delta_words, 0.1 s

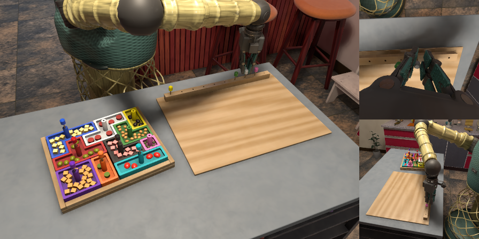R 279 674 1024, 0 100 4, 100 0 3, 16. Base. Camera 748, 1 69 73, 100 -2 0

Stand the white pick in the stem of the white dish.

R right 0 close 10 B500500500
